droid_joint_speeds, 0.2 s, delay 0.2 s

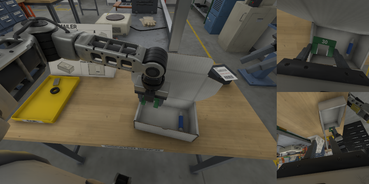R joints 108 58 -106 81 -38 76 -74, 488 -224 1090, -2 71 -71, -100 -3 0, 41. L joints 87 25 -97 111 75 -83 87, 399 48 921, 17 1 -99, -2 -100 -1, 69. Torso joints 425. Base. Head 16 49. Camera 116 21 1295, 64 18 -75, 27 -96 0

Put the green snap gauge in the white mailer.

[-0.04, 0.01, -0.01, 0.02, -0.01, -0.05, -0.02, 0.63, -0.37, -0.42, -0.28, -0.56, -0.32, 0.32, 0.07, 0.46, 0.024, 0.000, 0.000, 0.00, 0.00, 0.00]
